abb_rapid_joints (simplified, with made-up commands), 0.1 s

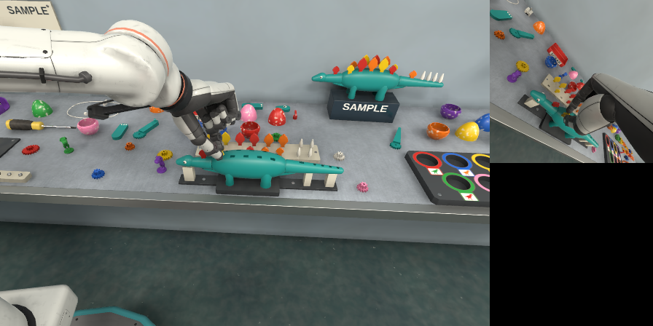R joints 70 -9 112 21 51 -94, 323 -467 114, -2 -34 -94, 97 -24 7, 0, tips 20 53 176, 23 79 178, 9 63 89, -14 59 80, -31 59 73. Torso joints 261. Base. Camera -174 -465 491, 75 -10 -65, -12 -99 1
MoveAbsJ [70.1,-9.3,111.6,21.3,51.0,-93.8], v10, fine, tool0;
g_MoveTo 0.0;
Set_thumb [20.1,52.7,175.9];
Set_index [23.1,79.5,178.4];
Set_middle [9.0,63.4,89.2];
Set_ring [-13.7,59.5,80.4];
Set_little [-31.0,58.6,72.9];
Set_torso [260.8];
Set_base [0.0,0.0,0.0];

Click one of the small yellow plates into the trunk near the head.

MoveAbsJ [70.0,-9.1,109.2,19.4,53.0,-92.5], v100, fine, tool0;
g_MoveTo 3.7;
Set_thumb [21.1,48.7,176.9];
Set_index [22.1,84.5,178.4];
Set_middle [9.0,61.4,99.2];
Set_ring [-13.7,57.5,88.4];
Set_little [-30.0,56.6,79.9];
Set_base [0.0,0.1,0.0];
